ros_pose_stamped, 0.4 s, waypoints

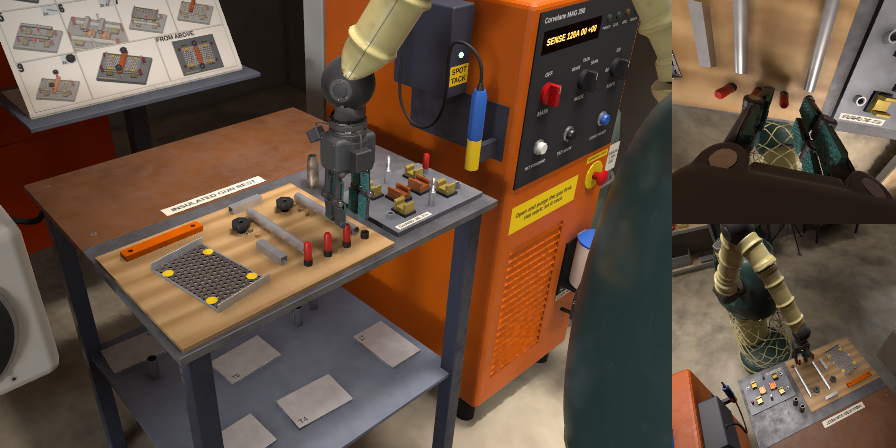R 624 -151 86, 0 0 -100, -42 -91 -1, 36. Camera 123 692 646, 45 -73 -52, -85 -52 -1
pose: {position: {x: 0.6237, y: -0.1512, z: 0.0864}, orientation: {x: -0.976, y: 0.217, z: -0.001, w: 0.003}}
gripper: {position: 0.0364}

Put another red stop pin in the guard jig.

pose: {position: {x: 0.6242, y: -0.1510, z: 0.0713}, orientation: {x: -0.976, y: 0.217, z: -0.001, w: 0.004}}
